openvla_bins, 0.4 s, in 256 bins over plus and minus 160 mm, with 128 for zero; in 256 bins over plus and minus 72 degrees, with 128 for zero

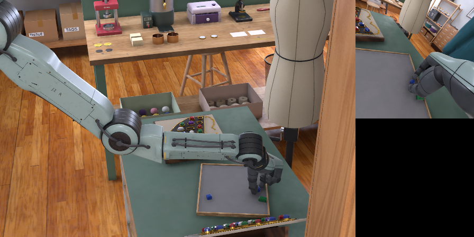R 251 210 1570, -5 82 57, 69 -39 62, 8, tips 20 37 149, 21 76 150, 8 52 90, -13 49 80. Camera 993, -3 -87 -49

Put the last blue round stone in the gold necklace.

128 128 128 128 128 128 4 128 132 128 129 125 128 128 128 128 128 128 128
